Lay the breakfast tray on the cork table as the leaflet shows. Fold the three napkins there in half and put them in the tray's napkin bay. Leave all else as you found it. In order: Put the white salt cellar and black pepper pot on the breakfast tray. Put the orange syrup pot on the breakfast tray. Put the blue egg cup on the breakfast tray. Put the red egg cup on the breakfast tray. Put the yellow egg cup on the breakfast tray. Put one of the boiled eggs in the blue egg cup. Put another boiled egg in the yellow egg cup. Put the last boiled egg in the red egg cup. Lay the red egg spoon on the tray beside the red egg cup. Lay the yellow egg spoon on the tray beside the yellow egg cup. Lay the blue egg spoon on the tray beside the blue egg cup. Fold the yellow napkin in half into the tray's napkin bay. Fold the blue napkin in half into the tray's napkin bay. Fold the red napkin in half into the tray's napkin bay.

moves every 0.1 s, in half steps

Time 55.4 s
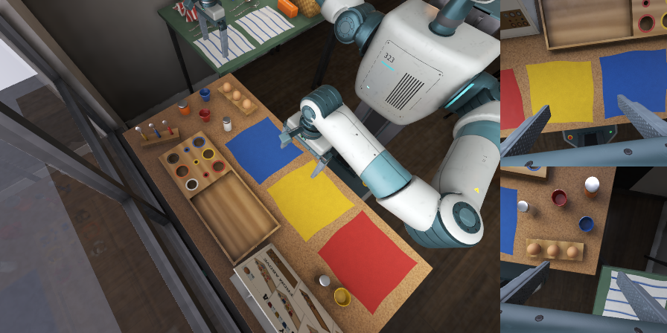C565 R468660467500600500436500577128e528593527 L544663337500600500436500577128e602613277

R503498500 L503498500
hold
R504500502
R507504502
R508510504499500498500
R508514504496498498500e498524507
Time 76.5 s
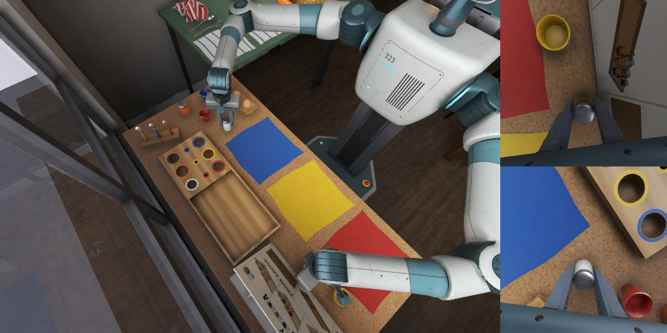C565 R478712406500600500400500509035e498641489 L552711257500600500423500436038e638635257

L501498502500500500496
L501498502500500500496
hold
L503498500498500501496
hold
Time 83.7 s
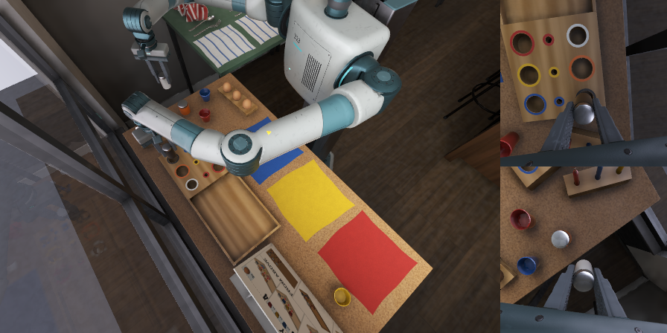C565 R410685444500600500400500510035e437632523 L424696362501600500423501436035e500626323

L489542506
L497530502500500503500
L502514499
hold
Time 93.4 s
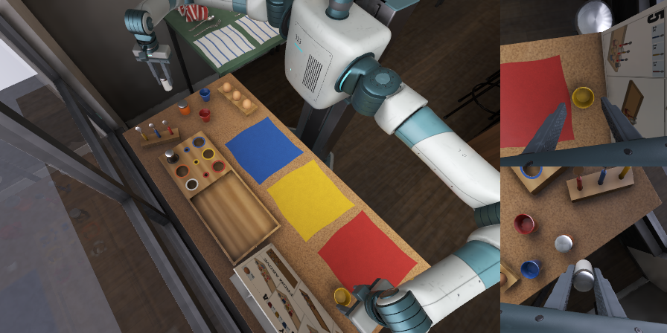C565 R413684440500600500400500510035e436632521 L579695236500600500423500436066e651623281

R538496448
R549494435
R556494422
R565494410
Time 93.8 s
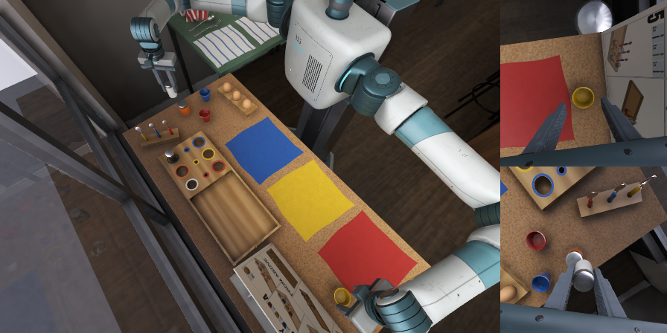C565 R420684429500600500400500510035e433633512 L579695236500600500423500436066e651623281

R570494401e471498406
R575492395499498498500e472484398
R575492390e475472391
R571494388e479478380
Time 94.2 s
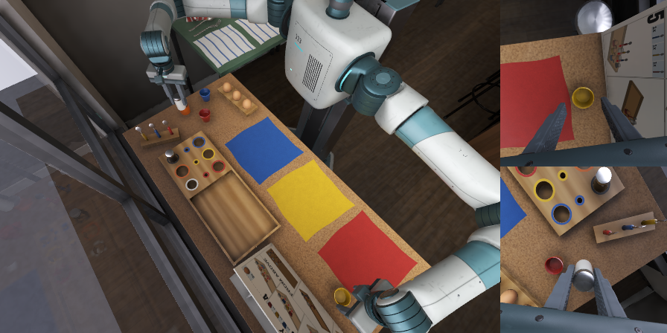C565 R432683411500600501400500509035e428631496 L579695236500600500423500436066e651623281

R563496384e484488377
R556498379
R548498375
R540502374
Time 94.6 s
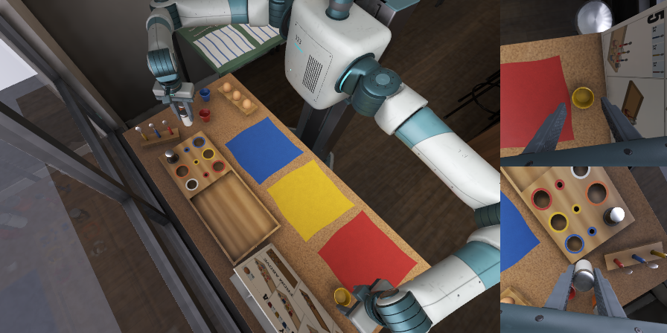C565 R441683390501600501400501509035e426630475 L579695236500600500423500436066e651623281

R530504371
R522506370
R515508368
R509508367
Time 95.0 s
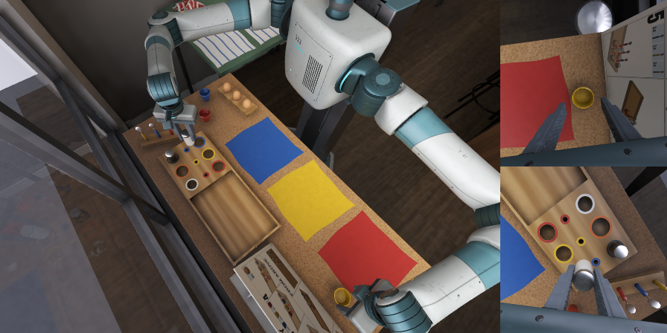C565 R445685368501600501400501509035e428630452 L579695236500600500423500436066e651623281

R506508367
R505508368
R504510374e551492376
R504522386e551500393
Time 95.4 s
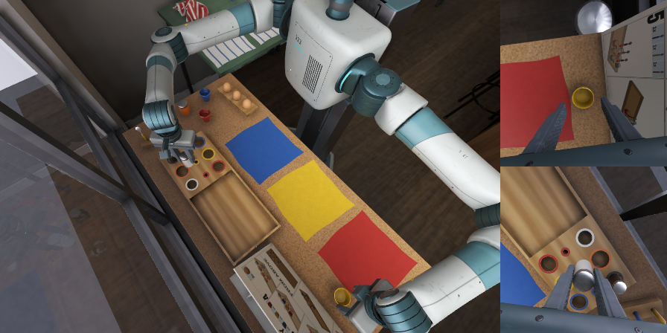C565 R446687345501600501400501509035e435630431 L579695236500600500423500436066e651623281

R503536405e549508410 Le495502496
R502554433e537520436
R500562460e527534459
R498558484e514532482
